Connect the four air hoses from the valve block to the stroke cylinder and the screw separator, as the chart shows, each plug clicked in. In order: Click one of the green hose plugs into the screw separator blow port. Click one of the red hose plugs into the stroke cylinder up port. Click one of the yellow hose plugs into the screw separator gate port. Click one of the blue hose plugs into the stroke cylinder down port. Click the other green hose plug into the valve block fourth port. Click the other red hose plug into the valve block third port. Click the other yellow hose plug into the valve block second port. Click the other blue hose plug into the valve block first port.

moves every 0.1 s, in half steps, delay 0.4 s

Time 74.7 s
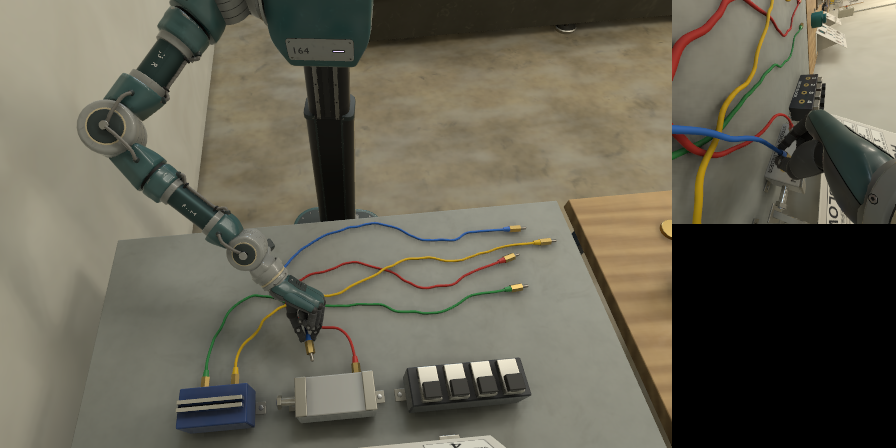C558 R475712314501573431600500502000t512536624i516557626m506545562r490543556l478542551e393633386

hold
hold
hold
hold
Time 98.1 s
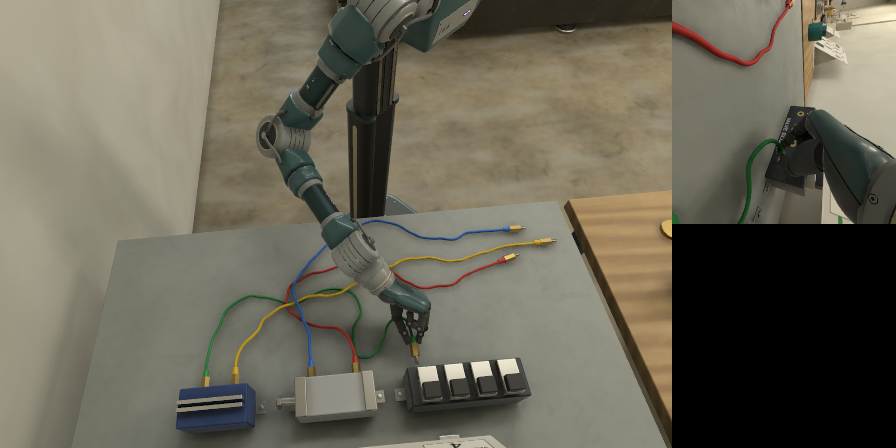C558 R530714314506569428600499508000t515538625i515560627m507545563r490543556l478542551e463670415

R508498494492500499500t502516494
R507496492491500502500
R506496491
R506498488497500500500
R503498488
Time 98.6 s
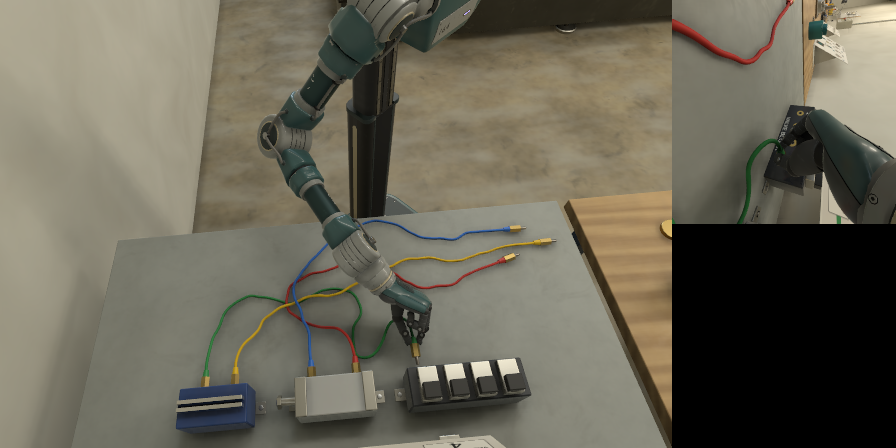C558 R531714313506567426600499507000t515538625i516560627m507545563r490543556l478542551e464671416

R500498487
R500498487
R501498484
R501496482t502519493i503481494
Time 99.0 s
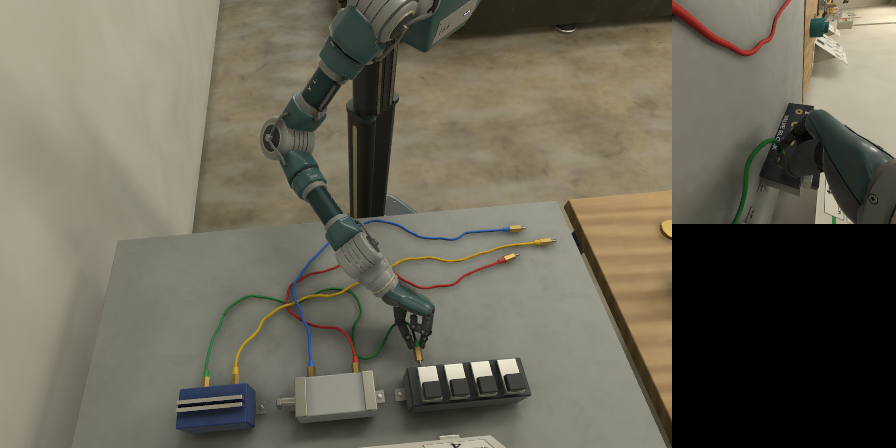C558 R532713311506565424600500508000t515538624i516560627m507545563r490543556l478542551e465672415

R501496477t502522491i503478492
R502498479t502524489i504475490
R501496474t502526488i505472488
R500496470t503528486i506470486
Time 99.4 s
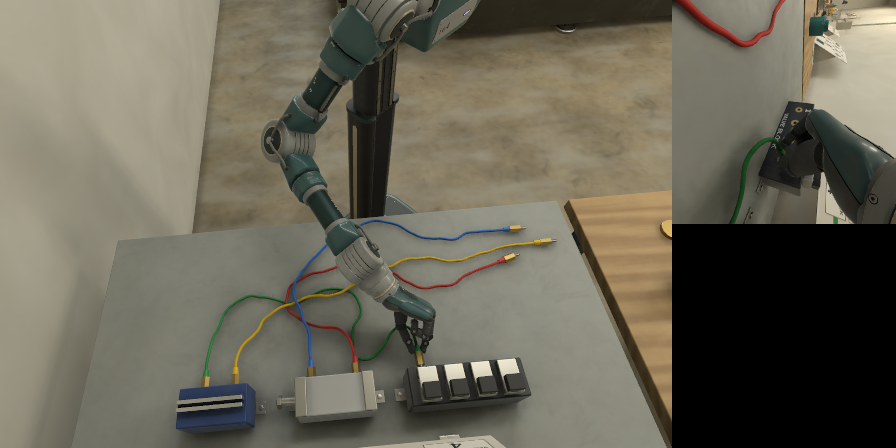C558 R532714308506565424600500508000t516538625i516560627m507545563r490543556l478542551e466671412

R498496467t502528487i506467484
hold
R499498476
hold
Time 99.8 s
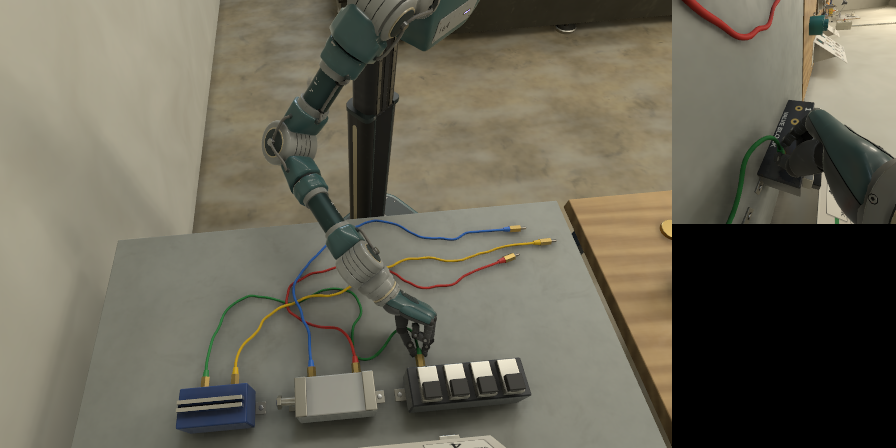C558 R532713307507565425600500509000t516539624i516560627m507545563r490543556l478542551e467671410

hold
R498500487
R498500497
R499502506
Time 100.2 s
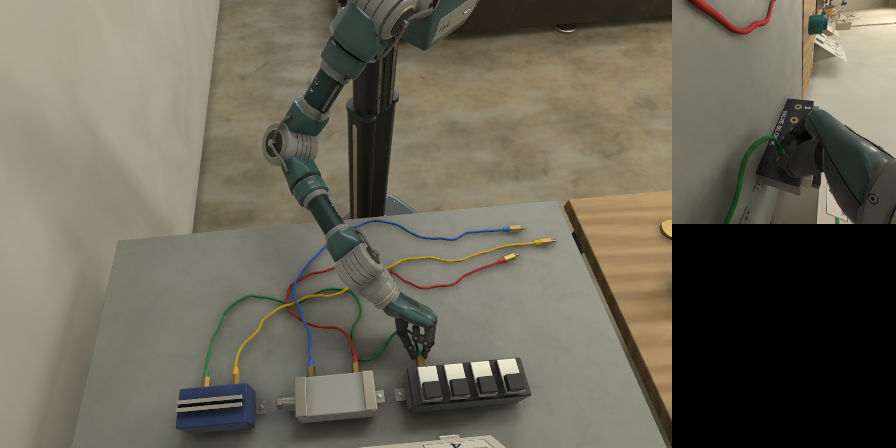C558 R532713305507565425600499509000t517539624i517559627m507545563r490543556l478542551e467671409

R498502511
R500500510
R500500510
hold
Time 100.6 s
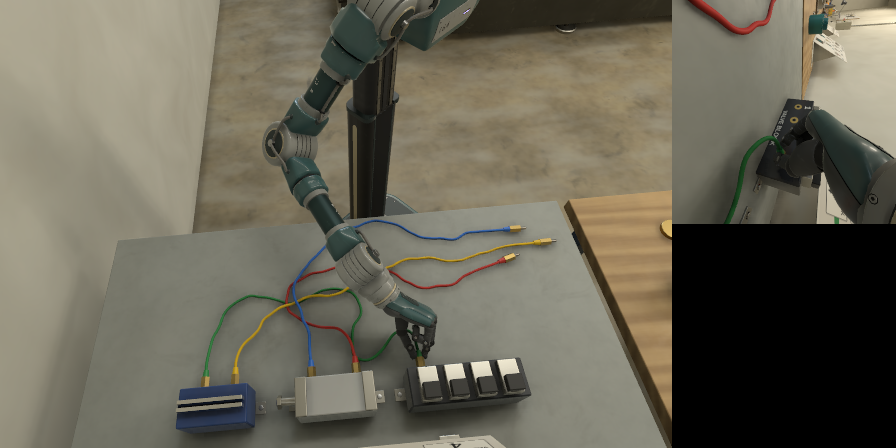C558 R532713306507565424600499509000t517539624i517559627m507545563r490543556l478542551e467671409

hold
R500500507t503522491i504475490
R499498506t501508498i501491498
R501498504t500499500i500501500
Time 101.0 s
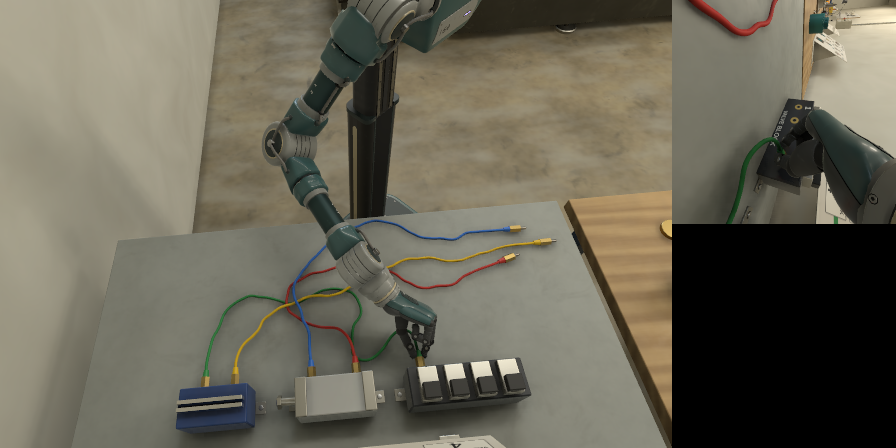C558 R532713306506564424600499508000t515539624i516559627m507545563r490543556l478542551e466671411

R501496504t500499500
R500482513t500498499i500501499
R499468523t500498499i500502499
R505462536500492500500t501495500i500504499m500500502r500499501l500499501
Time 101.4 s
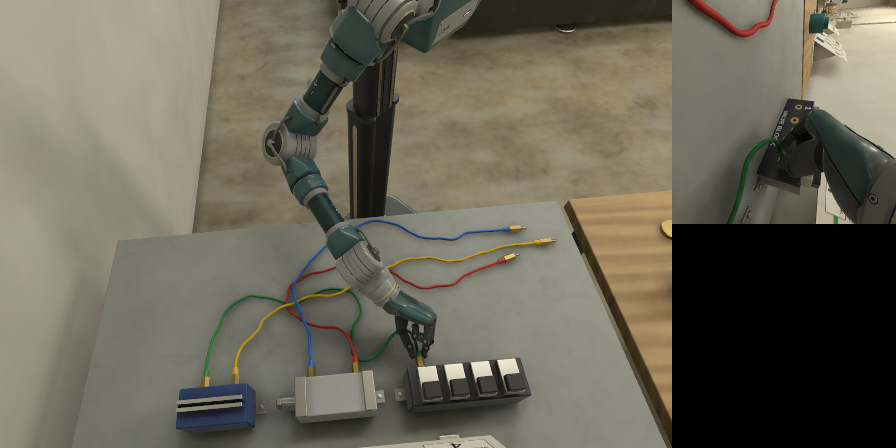C558 R532713306506564424600499508000t515538625i515560627m507545563r490543556l478542551e466672411

R512468546502480499500t500493500r500497503
R519472553502470499500i499502500m500499507r500498506l501498505
R527478557502464499500t500497500m500497506r500499504l501499504
R536486555502460499500m499499506r500500503
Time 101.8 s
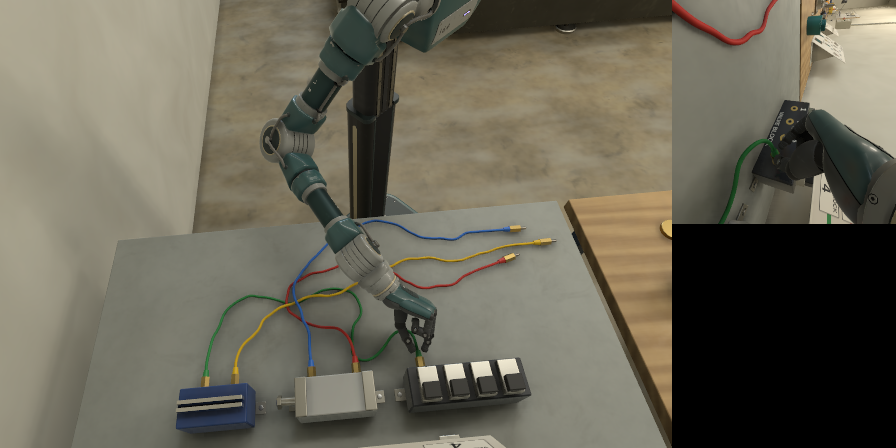C558 R532709309506564424600500508003t514535624i516562626m507545563r490543556l478542551e465671413

R538492549502458499500m499500505r500501504l500500504
R536496538502458499500i500499499r500500504
R531498529502460499500r500500502l501499502
R533500528502460499500r500500502l500500501
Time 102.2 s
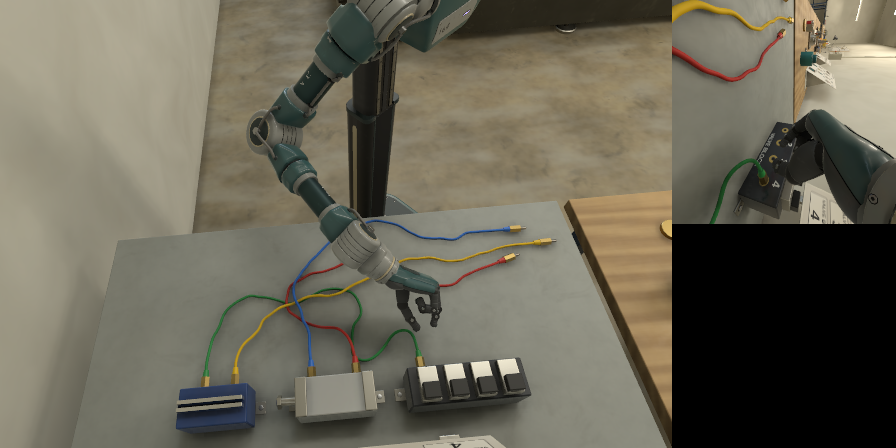C558 R537705320523565428596499529010t515529624i515565626m507543569r490540561l479540555e459666414

R536502528503460500500l500500501
R537502530503458500500l500500501
R537502530502458499500m500500501
R539502529500460500500
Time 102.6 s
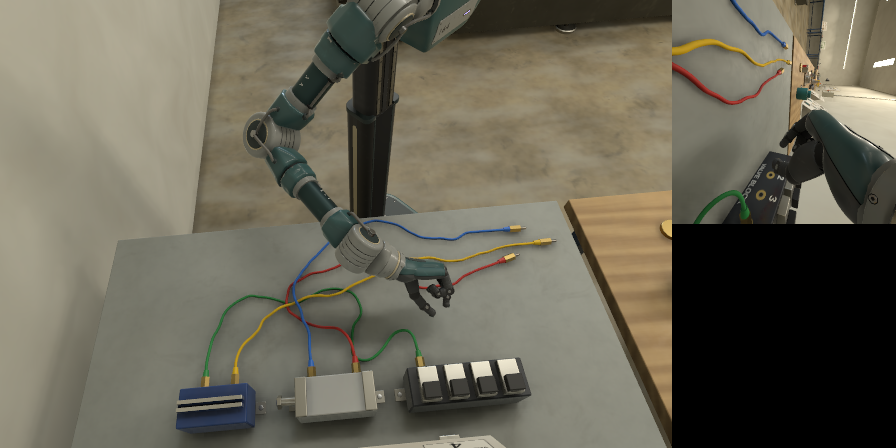C558 R545704328542566437584498555010t515529624i515564625m506543573r490540565l479539559e458664410

R540502530500460500500
R540500530501460502500
R540502530503460500500
R541502529501460502500
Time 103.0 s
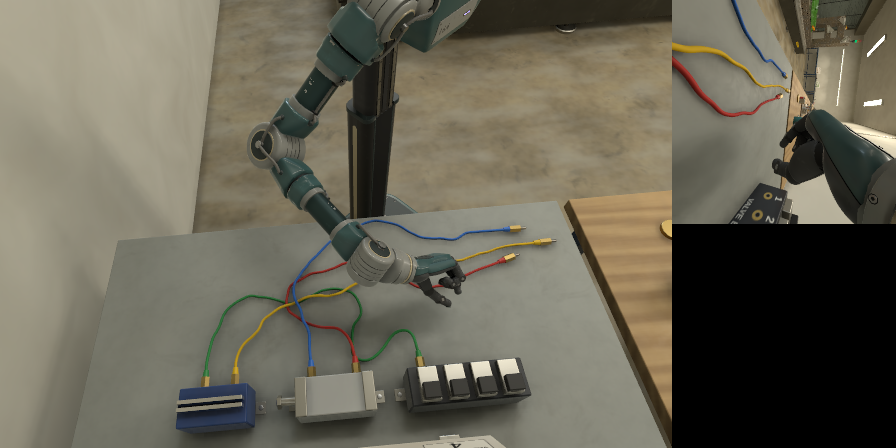C558 R552705334559566453564497576010t515529624i515565625m506543574r490540566l479539560e461663402

R541502529500458503500
R541500529500458503500
R540500530498460501500
R540502530498460501500
